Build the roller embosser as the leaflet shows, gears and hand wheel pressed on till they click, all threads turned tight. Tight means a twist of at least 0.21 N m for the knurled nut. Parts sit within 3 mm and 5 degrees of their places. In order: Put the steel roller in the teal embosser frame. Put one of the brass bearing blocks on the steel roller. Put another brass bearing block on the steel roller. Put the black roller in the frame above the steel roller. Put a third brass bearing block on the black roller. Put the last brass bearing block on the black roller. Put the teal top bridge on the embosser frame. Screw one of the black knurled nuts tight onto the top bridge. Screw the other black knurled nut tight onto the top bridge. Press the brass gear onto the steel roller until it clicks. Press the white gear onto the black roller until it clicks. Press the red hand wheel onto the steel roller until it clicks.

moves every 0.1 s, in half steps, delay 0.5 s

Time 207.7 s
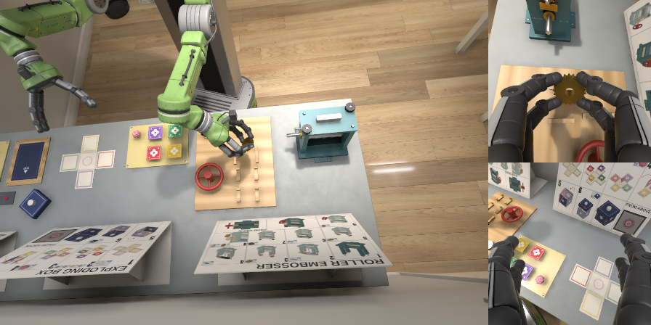C569 R351663352535562430413495451126t518426647i518574647m482574647r482426647e348660462 L476699340568573492501488401016t520515644i518483645m482482645r482517645e444659421

L546548507501500471500i501543471m501543472r501457472
L533536505501500480500i501543471m501543472r501457472
L518520504i501543471m501543472r501457472
Li501543471m501543472r501457471
L501498503500502500500i501543471m502543472r502457471
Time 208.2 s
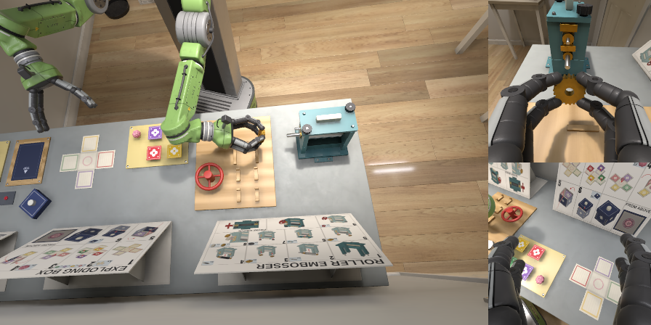C569 R351664352536562430413495451126t518426647i518574647m482574647r482426647e348660462 L486705347594534504504500400016t520515644i518483645m482482645r482517645e441662419

Li502543471m502543472r502457471
Li502543471m502543472r502457472
L499498502i502543471m502543472r502457472
Li502543471m502543472r502457471
Li502543471m502543472r502457471
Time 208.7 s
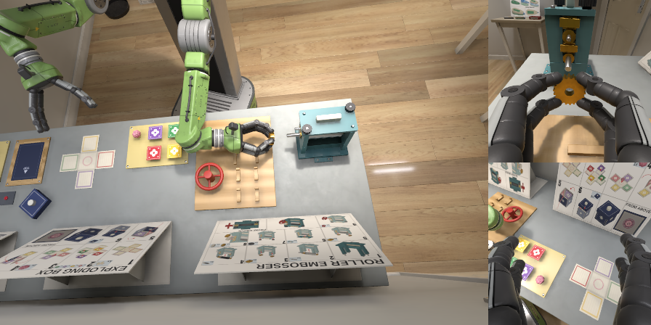C569 R351664352536562430413495451126t518426647i518574647m482574647r482426647e348660462 L492712348597522504504500400016t520515644i518483645m482482645r482517645e442665414

L501498503i502543471m502543472r502457471
L509498504499498493500i502543471m502543472r502457471
L518500504501498485500i502543471m502543472r502457471
L524500505500498478500i502543471m502543472r502457471
L530500506501498476500i502543471m502543472r502457471e504492469
L533498505501500480500i502543471m502543472r502457471
L531498504501500485500i502543471m502543472r502457471
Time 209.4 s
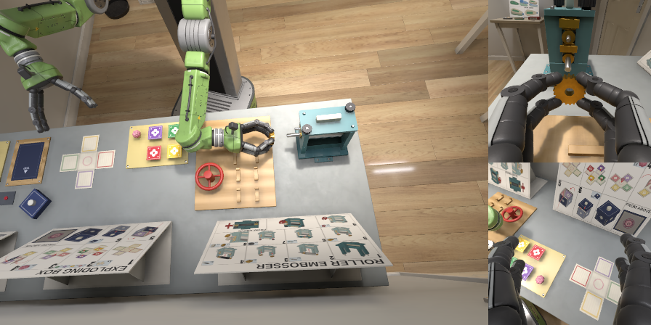C569 R351664352536562430413495451126t518426647i518574647m482574647r482426647e348660462 L492712348597522504504500400016t520515644i518483645m482482645r482517645e442665415

L524498505500500491500i502543471m502543472r502457471
L518498504i502543471m502543472r502457471
L513498504i502543471m502543472r502457471
L510498503i502543471m502543472r502457471
Li502543471m502543472r502457472
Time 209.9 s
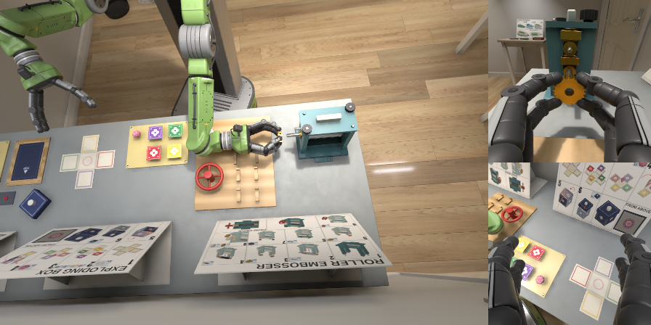C569 R351664352536562430413495451126t518426647i518574647m482574647r482426647e348660462 L499711349600505505505500400016t520515644i518483645m482482645r482517645e443664409

Li502543471m502543472r502457472
Li502543471m502543472r502457471
L501498503t498473486i502543471m502543472r502457471
L503498504i502543471m502543472r502457471
L513498504i502543471m502543472r502457471
